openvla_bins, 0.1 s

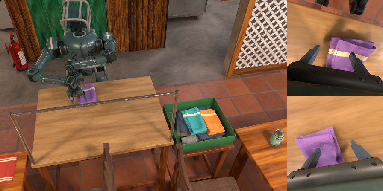R -477 36 1988, 9 61 79, -97 23 -7, 88. L -503 -54 2079, 16 78 61, 97 -24 5, 88. Base. Camera 2242, 1 -72 -69

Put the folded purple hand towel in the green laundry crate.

131 128 128 128 128 128 204 131 129 128 129 128 128 203 128 128 128
